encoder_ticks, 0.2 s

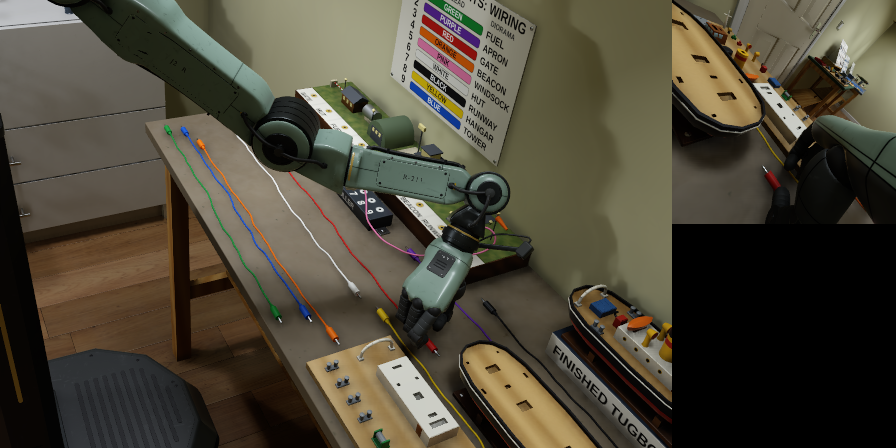R joints 35 49 39 -35 -107 116, 523 -454 20, -3 -1 -100, -91 -42 4, 14, tips 22 33 129, 23 79 130, 8 52 89, -14 48 80. Torso joints 614. Base. Camera -91 -1141 916, 41 69 -60, 89 -44 10
2441,2609,2493,1654,826,3362,14,22,33,129,23,79,130,8,52,89,-14,48,80,614,0,0,2048

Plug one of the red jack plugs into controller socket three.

2444,2624,2432,1660,868,3388,14,22,33,129,23,79,130,8,53,89,-14,48,80,614,0,0,2048
